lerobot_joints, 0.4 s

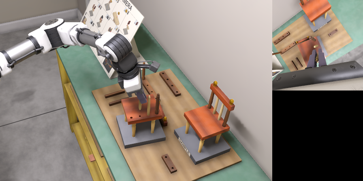R joints -26 91 70 102 -79 -97 -51, 759 -223 227, 33 -13 -94, -38 -93 0, 8. Torso joints 614. Base. Camera 397 -911 1020, 32 64 -70, 91 -42 2
{"j1.pos": -26.1, "j2.pos": 91.1, "j3.pos": 69.8, "j4.pos": 102.2, "j5.pos": -78.6, "j6.pos": -97.1, "j7.pos": -51.0, "grip.pos": 7, "t1.pos": 613.7, "forward.pos": 0.0, "left.pos": 0.0, "turn_left.pos": 0.0}

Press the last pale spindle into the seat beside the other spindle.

{"j1.pos": -26.3, "j2.pos": 89.4, "j3.pos": 71.2, "j4.pos": 103.1, "j5.pos": -77.0, "j6.pos": -96.0, "j7.pos": -50.9, "grip.pos": 0, "t1.pos": 613.7, "forward.pos": 0.0, "left.pos": 0.0, "turn_left.pos": 0.0}
